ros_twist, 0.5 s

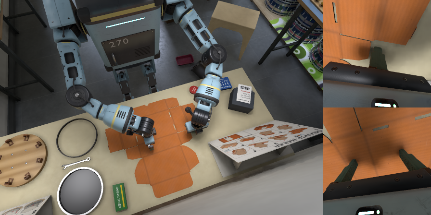R 507 -51 855, 0 0 -100, -100 1 0, 110. L 546 202 854, 1 0 -100, 1 100 0, 0. Base. Camera 787 -59 1873, -39 12 -91, 32 95 -1

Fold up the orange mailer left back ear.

right_twist: {linear: {x: 0.000, y: 0.001, z: -0.005}, angular: {x: 0.00, y: 0.00, z: 0.00}}
right_gripper: {position: 0.110}
left_twist: {linear: {x: 0.000, y: -0.008, z: -0.004}, angular: {x: 0.00, y: 0.00, z: 0.00}}
left_gripper: {position: 0.000}
cmd_vel: {linear: {x: 0.000, y: 0.000}, angular: {z: 0.000}}
